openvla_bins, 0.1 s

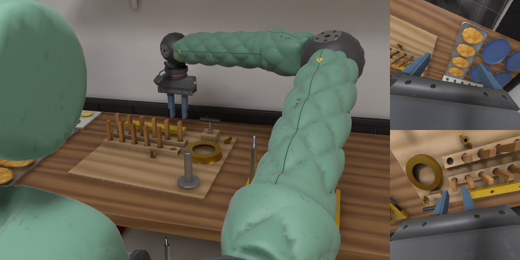R -52 -51 1180, 3 90 43, -94 -12 31, 30. L -488 -155 964, 2 90 43, -99 -4 14, 110. Camera 582, -2 -90 -43

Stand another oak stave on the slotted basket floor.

128 128 128 128 128 128 70 128 128 128 128 128 128 255
